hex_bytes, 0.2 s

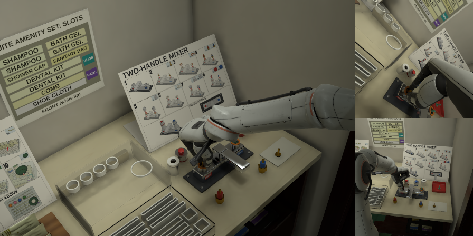R 28 880 850, 18 97 15, -65 0 76, 2, tips 21 44 177, 24 72 178, 9 63 97, -14 58 86, -31 57 78. Base. Camera 964, -4 64 77, 100 6 0

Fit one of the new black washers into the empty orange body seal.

800800800800800800E307FE7F48047F18A080A8007F384280080081A80B7E7829800800800
